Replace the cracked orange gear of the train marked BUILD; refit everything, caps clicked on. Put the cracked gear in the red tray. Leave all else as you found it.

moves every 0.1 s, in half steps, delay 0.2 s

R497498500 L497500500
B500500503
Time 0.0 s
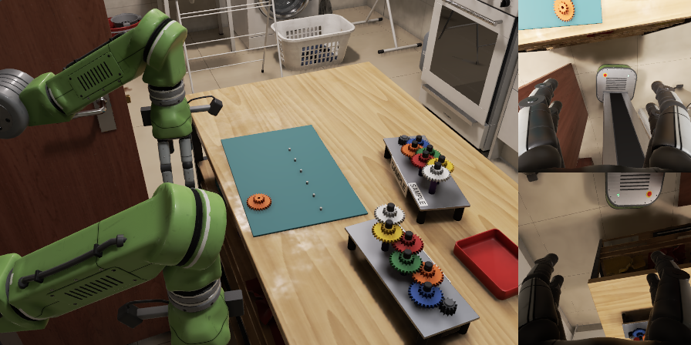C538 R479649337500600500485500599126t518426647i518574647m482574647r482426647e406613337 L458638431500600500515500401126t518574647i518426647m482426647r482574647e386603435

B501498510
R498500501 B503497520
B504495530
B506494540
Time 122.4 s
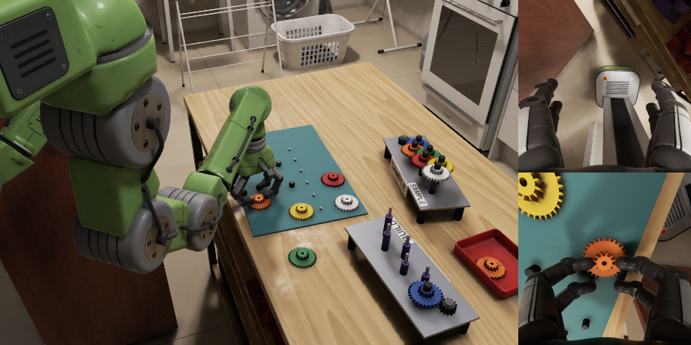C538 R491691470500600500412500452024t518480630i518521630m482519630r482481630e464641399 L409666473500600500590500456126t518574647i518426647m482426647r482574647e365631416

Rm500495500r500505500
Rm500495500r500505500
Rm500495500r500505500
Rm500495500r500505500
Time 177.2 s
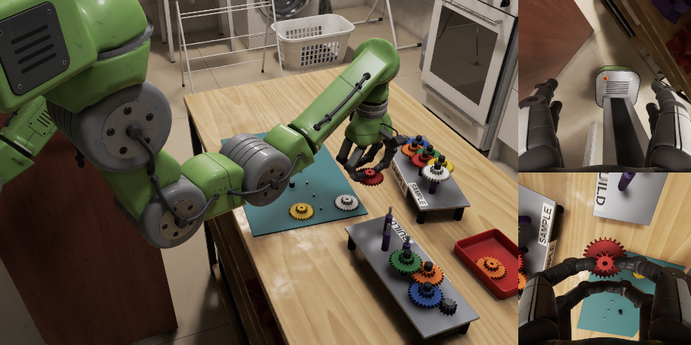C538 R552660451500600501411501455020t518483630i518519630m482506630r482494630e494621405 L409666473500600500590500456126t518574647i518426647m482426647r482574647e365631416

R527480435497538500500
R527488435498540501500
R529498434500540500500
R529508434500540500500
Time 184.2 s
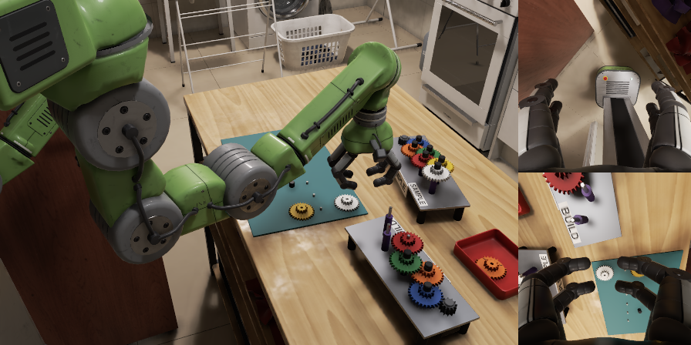C538 R543659445500600500402500481032t518475630i518524630m482522630r482479630e487621399 L409666473500600500590500456126t518574647i518426647m482426647r482574647e365631416

R441528583503468500500t500502499i500497499m500497499r500503499
R441528583503468500500t500501500i500499500m500500501r500500501
R440528581503468500500i500499500m500499500r500501500
R438530583502468499500t500503500i500495499m500495499r500505499
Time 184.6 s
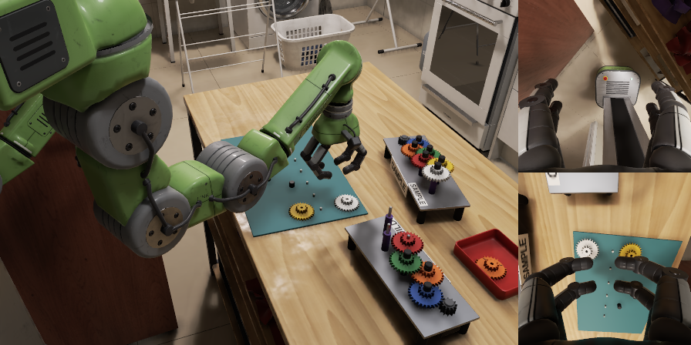C538 R531665463500600499409500459026t518478630i518520630m482519630r482481630e483625407 L409666473500600500590500456126t518574647i518426647m482426647r482574647e365631416

R438530583502470499500t500501500i500500501m500500501r500500501
R441528583503470500500t500504499i500495498m500495498r500505498
R441528583503468500500t500501501i500501501m500502501r500498501
R441528583503468500500r500498501
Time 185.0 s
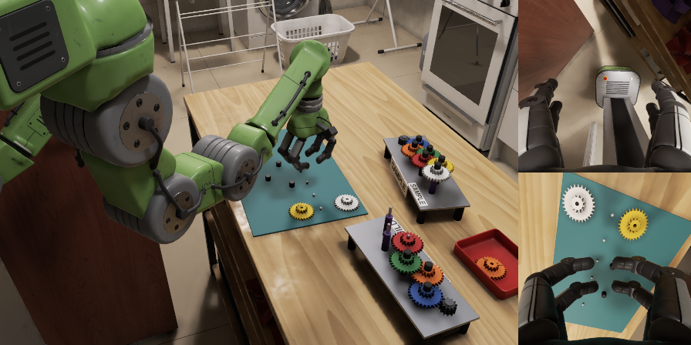C538 R519672481500600499420500440021t518480630i518518630m482517630r482483630e480626416 L409666473500600500590500456126t518574647i518426647m482426647r482574647e365631416

R441530580503470500500
R444530578503472500500
R454526565503476500500i500501500
R466518547503480500500
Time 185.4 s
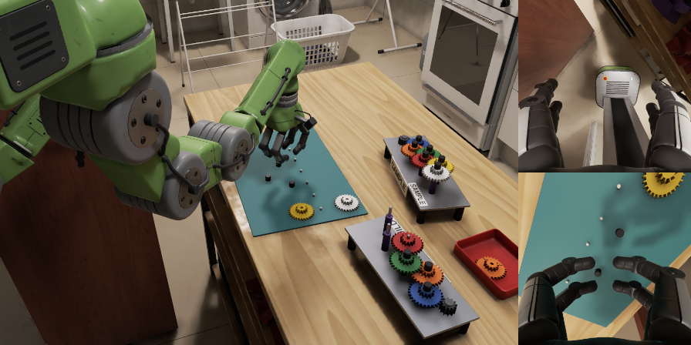C538 R507679498500600499435499424021t518481631i518518631m482519630r482481631e477623428 L409666473500600500590500456126t518574647i518426647m482426647r482574647e365631416

R480510529503488500500
hold
hold
R502498496502500499500
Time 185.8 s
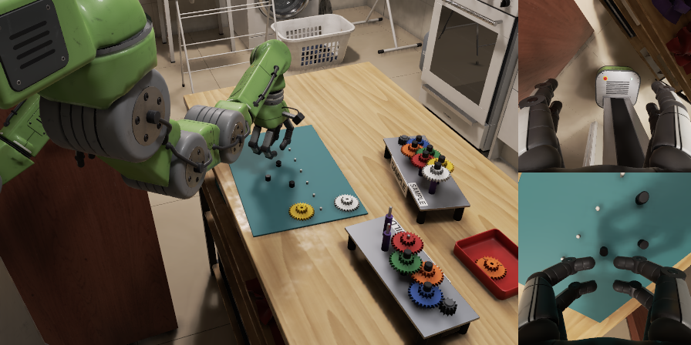C538 R502682505500600499443499418022t518481631i518519631m482519630r482481631e475621433 L409666473500600500590500456126t518574647i518426647m482426647r482574647e365631416

hold
hold
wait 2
R500498497
R502498496
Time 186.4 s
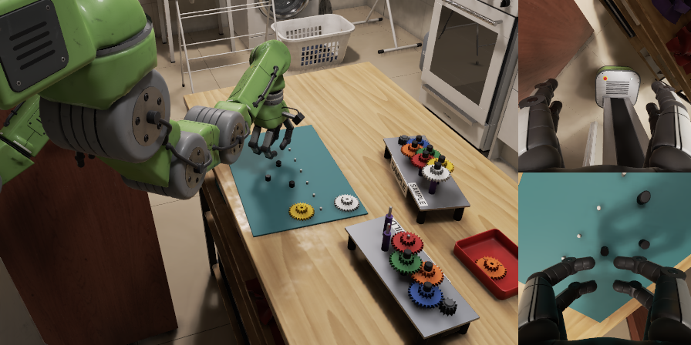C538 R502682505500600500443500418022t518481631i518519631m482519630r482481631e475621432 L409666473500600500590500456126t518574647i518426647m482426647r482574647e365631416

hold
hold
hold
R499516498
R498534497
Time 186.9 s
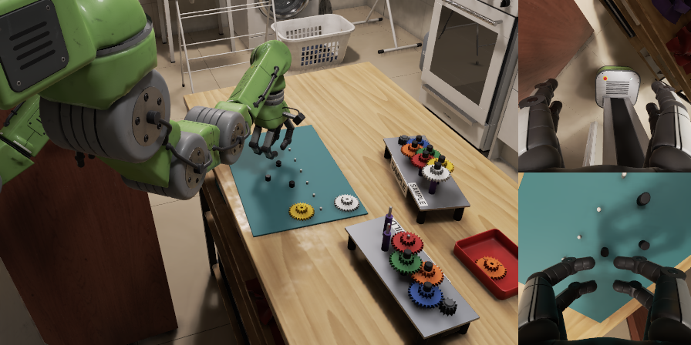C538 R502682505500600500443500418022t518481631i518519631m482519630r482481631e475621432 L409666473500600500590500456126t518574647i518426647m482426647r482574647e365631416

R498542497
R499538498t500503500i500497500m500498500r500503500
R499526498t500506500i500495500m500495500r500505500
R499512498r500505500
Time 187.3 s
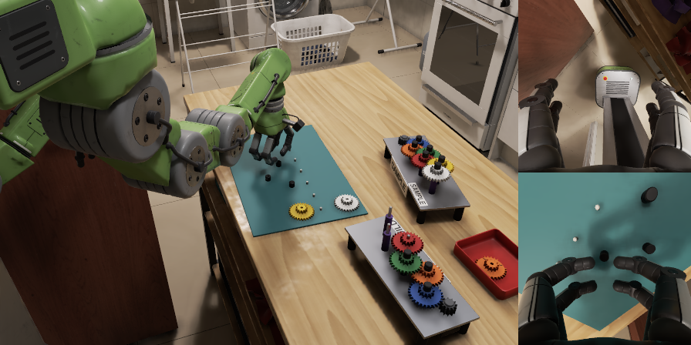C538 R502688505500600500443500418022t518481631i518519631m482519630r482481631e475623433 L409666473500600500590500456126t518574647i518426647m482426647r482574647e365631416

Rt500504500i500495500m500495500r500505500
Rt500503500i500495500m500495500r500505500
Rt500498500i500499500m500495500r500505500
Ri500501500m500495500r500505500
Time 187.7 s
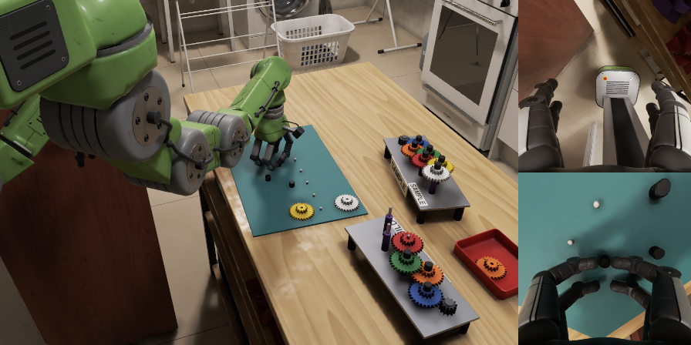C538 R502691505500600500443500418011t518487631i518514631m482514630r482487631e475623432 L409666473500600500590500456126t518574647i518426647m482426647r482574647e365631416

Rm500495500r500505500
Rm500495500r500505499
Rt500502499i500499499m500500499r500501499
Rt500504498i500495498m500497498r500503498
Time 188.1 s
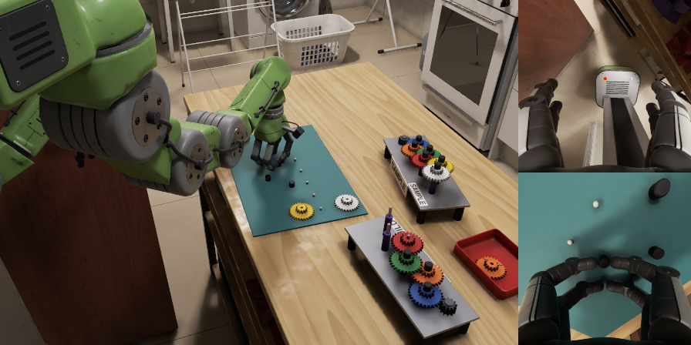C538 R502691505500600500443500418014t518485631i518515631m482508631r482492631e475624432 L409666473500600500590500456126t518574647i518426647m482426647r482574647e365631416

Rt500503500i500497500m500497500r500503500
Rt500501500i500499500m500499500r500501500
Rt500503499i500497498m500497498r500503498
Rt500505497i500494496m500495496r500506496
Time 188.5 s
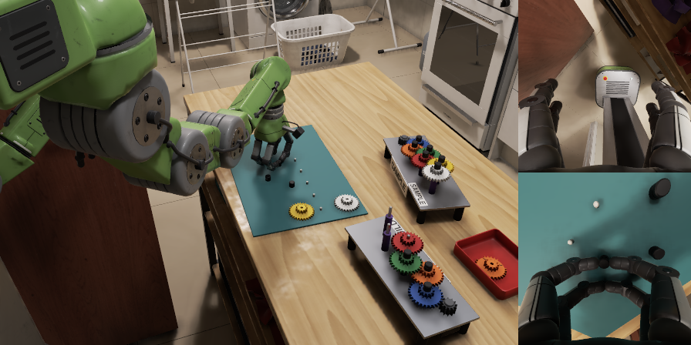C538 R502691505500600500443500418011t518486631i518513631m482507631r482494631e475624432 L409666473500600500590500456126t518574647i518426647m482426647r482574647e365631416

R500494497
R500478497i500493497m500494497r500506497
R501460494
R508450484500504500500
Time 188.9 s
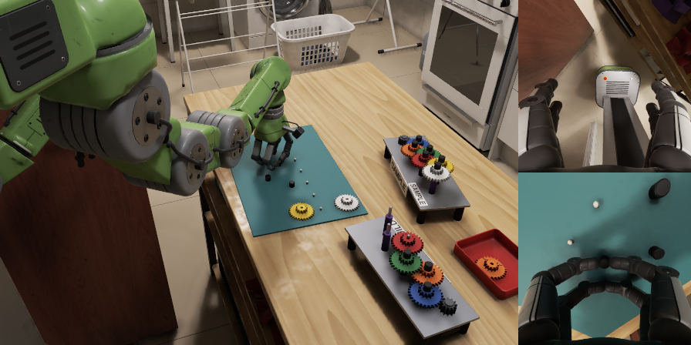C538 R502691505500600500443500418009t518488630i518513630m482506630r482494630e475623432 L409666473500600500590500456126t518574647i518426647m482426647r482574647e365631416

R518450468500510500500
R536452446500518500500
R551458426498526501500
R559464414498532501500
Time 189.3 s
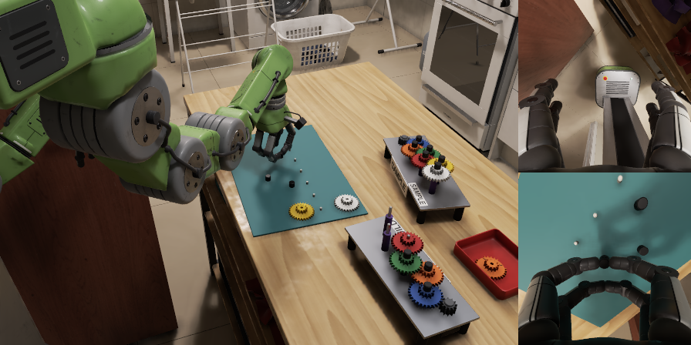C538 R505681501501600501439501420009t518488630i518513630m482506630r482494630e476624427 L409666473500600500590500456126t518574647i518426647m482426647r482574647e365631416

R561466410498532501500
R563466409497532500500
R561466410497532500500
R561466410497532500500
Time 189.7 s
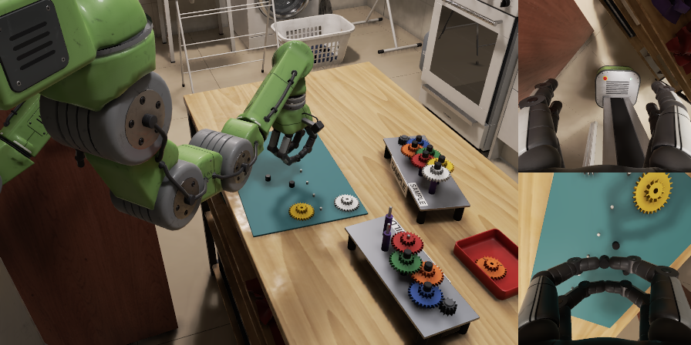C538 R517673484500600501424501435009t518488630i518513630m482506630r482494630e480627416 L409666473500600500590500456126t518574647i518426647m482426647r482574647e365631416

R561468410498532501500
R561468410498532501500
R563466409497532500500
R563466409497534500500
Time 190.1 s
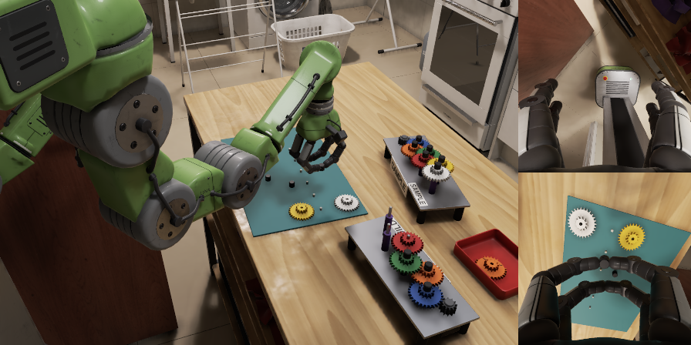C538 R530666466500600501411501454009t518488630i518513630m482506630r482494630e483626407 L409666473500600500590500456126t518574647i518426647m482426647r482574647e365631416

R563466409498534501500
R562468407498532501500
R562472407497532500500
R562484407497532500500
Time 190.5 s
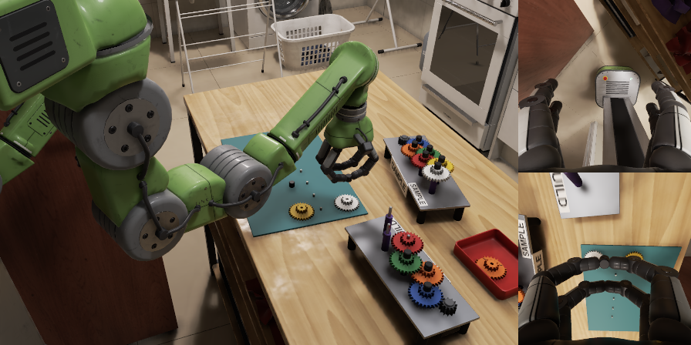C538 R543659447500600501403500476009t518488630i518513630m482506630r482494630e487622399 L409666473500600500590500456126t518574647i518426647m482426647r482574647e365631416

R562494407497532500500
R560508411500532500500
R555518418500530500500
R543518435499522498500
